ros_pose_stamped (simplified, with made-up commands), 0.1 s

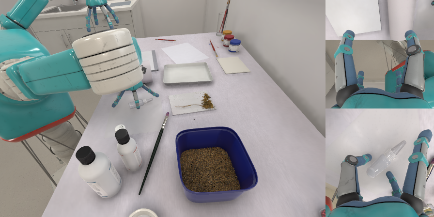R 326 -339 25, -6 -9 -99, -45 -89 10, 51, tips 0 -32 124, 92 0 112, 0 32 124, -95 0 110. L 418 -36 262, 0 0 -100, 0 -100 0, 126, tips 0 73 123, 73 0 123, 0 -73 123, -73 0 123. Camera 88 -803 444, 46 57 -68, 72 -69 -8
right_pose: {position: {x: 0.3263, y: -0.3395, z: 0.0251}, orientation: {x: 0.972, y: -0.231, z: -0.017, w: 0.049}}
right_gripper: {position: 0.0508}
right_thumb: {thumb_x: 0.0000, thumb_y: -0.0323, thumb_z: 0.1236}
right_index: {index_x: 0.0919, index_y: 0.0000, index_z: 0.1123}
right_middle: {middle_x: 0.0000, middle_y: 0.0319, middle_z: 0.1237}
right_ring: {ring_x: -0.0945, ring_y: 0.0000, ring_z: 0.1101}
left_pose: {position: {x: 0.4178, y: -0.0364, z: 0.2619}, orientation: {x: -1.000, y: -0.001, z: 0.001, w: 0.000}}
left_gripper: {position: 0.1261}
left_thumb: {thumb_x: 0.0000, thumb_y: 0.0727, thumb_z: 0.1231}
left_index: {index_x: 0.0728, index_y: 0.0000, index_z: 0.1231}
left_middle: {middle_x: 0.0000, middle_y: -0.0728, middle_z: 0.1231}
left_ring: {ring_x: -0.0728, ring_y: 0.0000, ring_z: 0.1231}

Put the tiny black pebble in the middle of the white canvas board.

right_pose: {position: {x: 0.3270, y: -0.3409, z: 0.0448}, orientation: {x: 0.972, y: -0.231, z: -0.017, w: 0.049}}
right_thumb: {thumb_x: 0.0000, thumb_y: -0.0324, thumb_z: 0.1236}
right_index: {index_x: 0.0959, index_y: 0.0000, index_z: 0.1085}
right_middle: {middle_x: 0.0000, middle_y: 0.0320, middle_z: 0.1236}
right_ring: {ring_x: -0.0967, ring_y: 0.0000, ring_z: 0.1080}
left_pose: {position: {x: 0.4175, y: -0.0362, z: 0.2621}, orientation: {x: -1.000, y: -0.001, z: 0.000, w: 0.000}}
